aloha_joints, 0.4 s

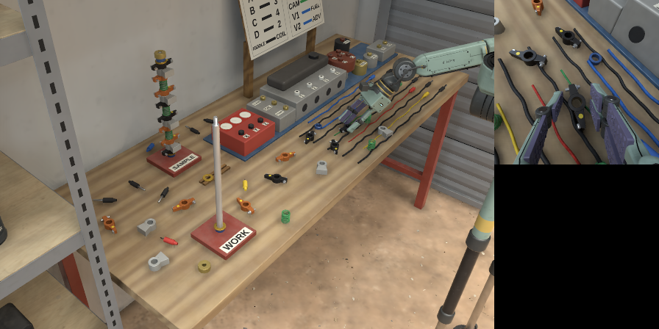R joints 79 94 -108 124 -80 35 -32, 669 12 749, 32 56 -76, 91 -41 7, 42. Torso joints 614. Base. Camera -232 1190 1674, 62 -50 -61, -63 -78 0
[1.381, 1.646, -1.886, 2.172, -1.391, 0.604, -0.558, 0.35, 0.614, 0.000, 0.000, 0.000]

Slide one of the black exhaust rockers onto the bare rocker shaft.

[1.381, 1.646, -1.887, 2.172, -1.391, 0.604, -0.559, 0.20, 0.614, 0.000, 0.000, 0.000]
